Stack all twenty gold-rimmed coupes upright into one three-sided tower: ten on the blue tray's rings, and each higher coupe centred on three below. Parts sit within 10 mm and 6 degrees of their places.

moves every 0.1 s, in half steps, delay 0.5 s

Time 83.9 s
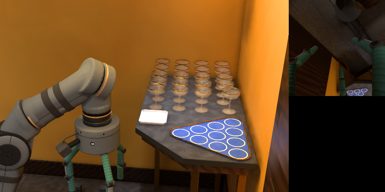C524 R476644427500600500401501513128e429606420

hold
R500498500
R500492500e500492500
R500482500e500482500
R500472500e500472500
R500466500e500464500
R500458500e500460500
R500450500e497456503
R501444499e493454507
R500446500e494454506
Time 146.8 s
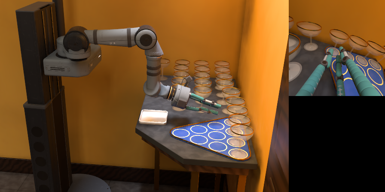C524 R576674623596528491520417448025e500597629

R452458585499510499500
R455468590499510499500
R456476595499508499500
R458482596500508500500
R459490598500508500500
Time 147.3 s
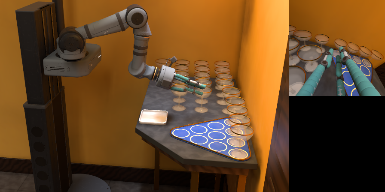C524 R563658636595528489518417447025e490579644

R459494600501506499500
R459498600500506500500e462502600
R459500598
R458506599499502499500
R453510595
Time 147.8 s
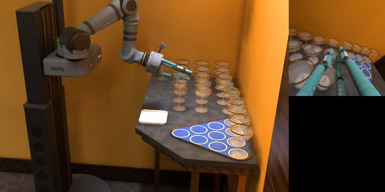C524 R551652661594528482514417447025e477573671

R449514593
R450518592
R450524589501496501500e459524561
R448528586501492501500e459526561
R446534585500490500500e456534558
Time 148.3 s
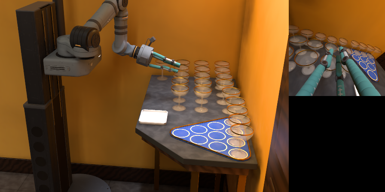C524 R539653687594527479512417446025e465575694

R446536585500488500500e456534558
R446538585500486500500e455538554
R449540585500484500500e456536544
R452540585500482500500e459542533
R455540588501480501500
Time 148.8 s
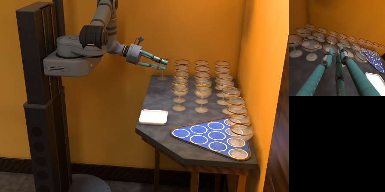C524 R524660712595527484515417447025e453582710

R462538589500480503500
R470538589500480503500
R479532581501482501500
R484526566500484500500
R490518549500488500500
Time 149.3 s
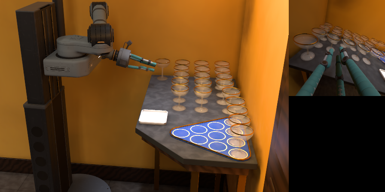C524 R511671735596527498522417449025e441594722

R494512534501492501500
R497506517
R500502506
hold
hold
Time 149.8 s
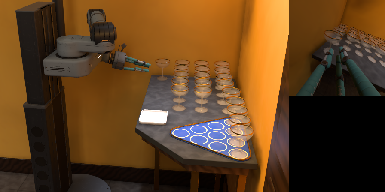C524 R505678755596527511529416453025e438603727

R514508503
R530518507
R549528510
R561532513
R565532511
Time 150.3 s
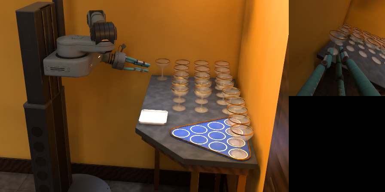C524 R505679757595527513530417453025e438604728

R558530510
R549522507
R540514506
R530508504
R520506503
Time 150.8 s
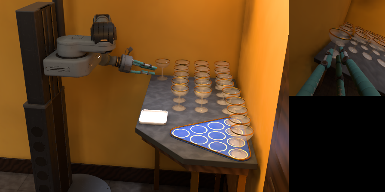C524 R518686759595527513530417453025e449611730

hold
hold
R500500500
hold
R501500499499500501485
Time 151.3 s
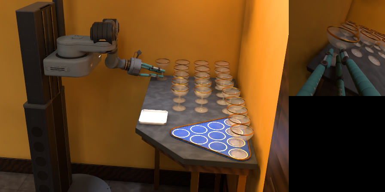C524 R528690761595527513530417453025e456615730

hold
hold
hold
hold
hold
R500498500500500500495
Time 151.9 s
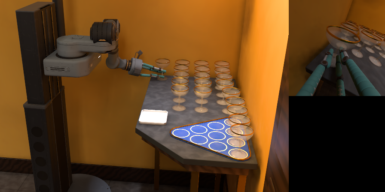C524 R528690761595528513531417454021e457615729

R499486499
R499472490501502499500
R496462465501510499500
R494460435499518499500
R492464412499524499500
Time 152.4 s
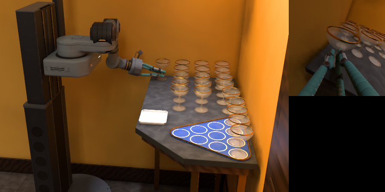C524 R528690761595528513531417454015e457615729

R489470398500530500500
R489478393499532499500
R490482388499532499500
R490488388500532497500
R487492388500532497500
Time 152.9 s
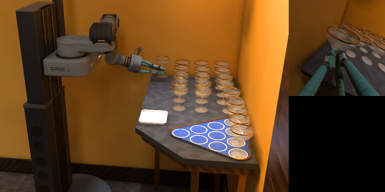C524 R527682751596528505527417452015e455605726

R486494387499532499500
R486496390500532500500
R487496388500532500500
R486498387499532499500
R486500390499530499500e518498479
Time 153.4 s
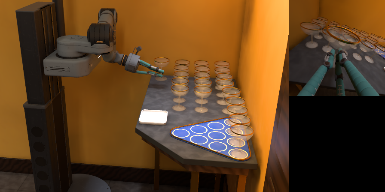C524 R524677722594528479512417446015e454600722

R489500390500528500500e524496470
R493500388500526500500
R497500390500522500500
R504500391499520501500
R511502393499518501500
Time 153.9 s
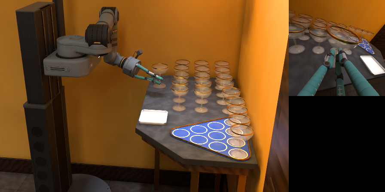C524 R520676692584527454497417444015e457598717

R518502394500512500500
R524502397500508500500
R530502400500506500500
R537504401e559510415
R542504404e555508400
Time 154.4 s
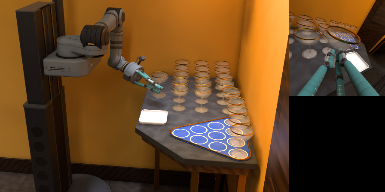C524 R520677662573528437486417446015e468597708

R548504407500496500500e547506385
R554504410500492500500e537502373
R558504411501490499500
R561502414501488499500
R562502415500486500500
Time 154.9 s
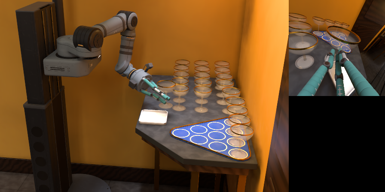C524 R528678634568528432482417448015e483599687

R564502417500486500500
R565500415499486499500
R565500415500488497500
R565502415501488499500
R564502417500486500500
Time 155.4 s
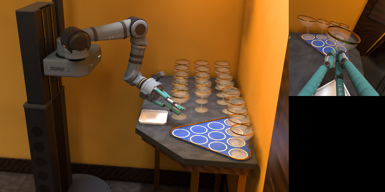C524 R543679609573528437486417446015e494599654

R562500421500486500500
R554500432500488500500
R545498443500490500500
R535498459e484506459
R525496475500496500500
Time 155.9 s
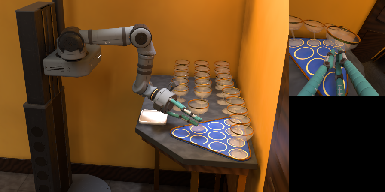C524 R560680586579527445491417445015e497601624

R514496489
hold
hold
hold
hold
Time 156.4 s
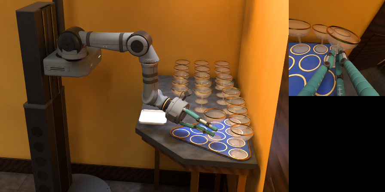C524 R572680569583528452496417445015e495603609

hold
R507506499
R513514496
R514524494
R510528496
